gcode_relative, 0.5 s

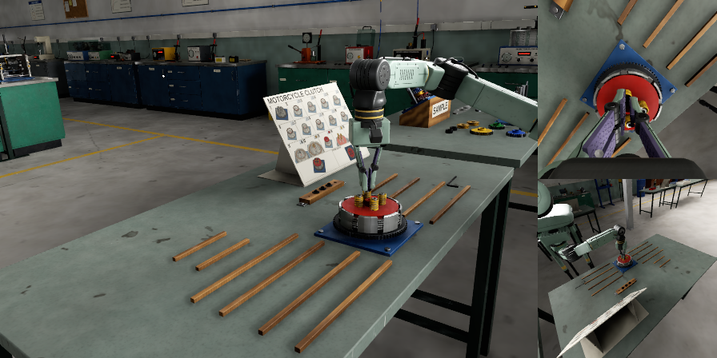R 485 484 116, 0 0 -100, -59 -80 0, 5. Base. Camera -206 1265 468, 77 -55 -31, -59 -80 -4

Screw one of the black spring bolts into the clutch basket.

G91 G1 X-0.5 Y0.0 Z-0.8 A0.0 B0.1 C-10.3 S19.6
